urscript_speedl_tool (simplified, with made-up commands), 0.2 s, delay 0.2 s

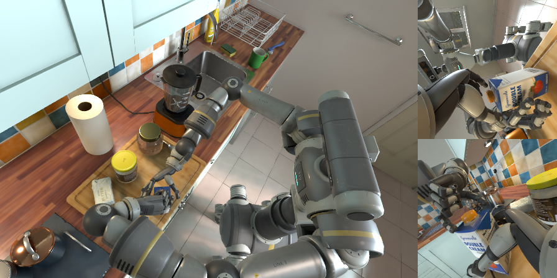R -8 727 237, 17 33 -93, -98 -3 -19, 81, tips 13 -17 99, 18 92 103, 3 96 102, -10 96 98, -24 93 82. L -12 668 232, 19 58 79, -97 -1 24, 41, tips 13 -2 105, 13 -76 106, 5 -36 62, -8 -34 55, -18 -33 50. Camera 820, 17 81 56, 98 -21 0

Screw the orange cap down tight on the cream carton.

right: speedl(in_tool([0.000, 0.000, 0.000, 0.00, 0.00, 0.00]), a=5)
right: rq_move(0)
right: set_thumb([0.000, 0.000, 0.000])
right: set_index([0.000, 0.000, 0.000])
right: set_middle([0.000, 0.000, 0.000])
right: set_ring([0.000, 0.000, 0.000])
right: set_little([0.000, 0.000, 0.000])
left: speedl(in_tool([-0.015, -0.015, -0.095, -0.12, 0.00, -0.07]), a=5)
left: rq_move(125)
left: set_thumb([0.000, 0.000, 0.000])
left: set_index([0.000, 0.000, 0.000])
left: set_middle([0.000, 0.000, 0.000])
left: set_ring([0.000, 0.000, 0.000])
left: set_little([0.000, 0.000, 0.000])
